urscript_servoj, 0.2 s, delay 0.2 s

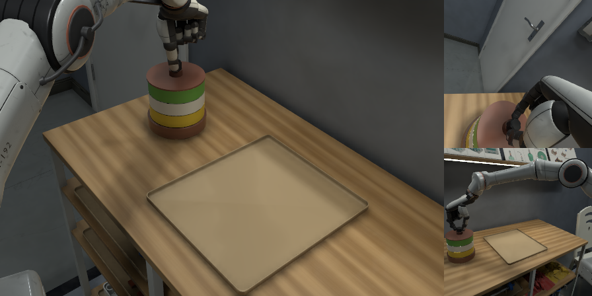R joints -49 56 48 -1 46 -32, 591 672 931, 3 -1 -100, 47 89 1, 11, tips 22 43 176, 27 86 178, 9 64 89, -15 61 80, -31 59 73. Torso joints 501. Camera 225 -346 1499, 35 71 -61, 91 -42 3
servoj([-0.8502, 0.9849, 0.8295, -0.0228, 0.8005, -0.5610])
rq_move(234)
set_thumb([0.022, 0.043, 0.176])
set_index([0.027, 0.086, 0.178])
set_middle([0.009, 0.064, 0.089])
set_ring([-0.015, 0.061, 0.080])
set_little([-0.031, 0.059, 0.073])
set_torso([0.501])

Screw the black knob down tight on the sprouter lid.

servoj([-0.8734, 0.9712, 0.8773, -0.1516, 0.7403, -0.3057])
rq_move(255)
set_thumb([0.028, 0.073, 0.166])
set_index([0.028, 0.057, 0.166])
set_little([-0.030, 0.059, 0.073])
